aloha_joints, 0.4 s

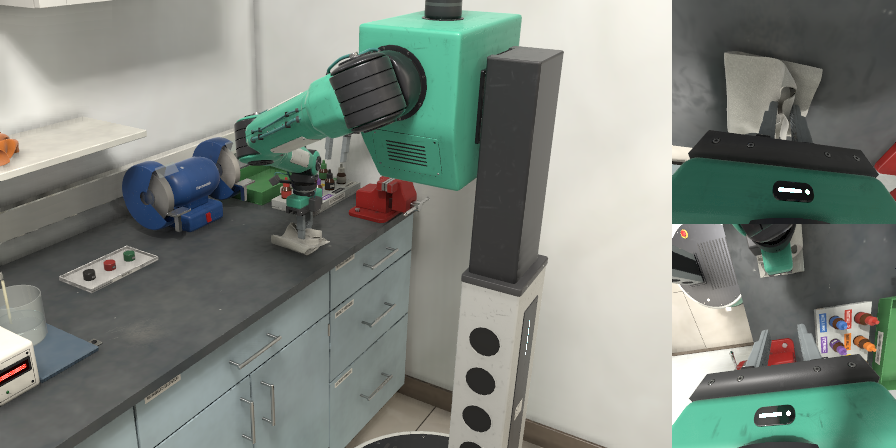R joints 66 68 -83 109 86 -70 -52, 512 -349 210, 0 22 -98, 100 0 0, 40. L joints 65 -16 -110 53 76 -66 75, 518 -198 26, 0 0 -100, -1 -100 0, 20. Torso joints 801. Base. Camera -520 1298 832, 49 -78 -39, -85 -53 1
[1.129, -0.272, -1.918, 0.923, 1.333, -1.150, 1.315, 0.18, 1.149, 1.193, -1.446, 1.896, 1.508, -1.228, -0.904, 0.36, 0.801, 0.000, 0.000, 0.000]

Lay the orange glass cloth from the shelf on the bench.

[1.120, -0.301, -1.911, 0.880, 1.337, -1.158, 1.299, 0.36, 1.149, 1.192, -1.446, 1.896, 1.508, -1.228, -0.904, 0.36, 0.801, 0.000, 0.000, 0.000]
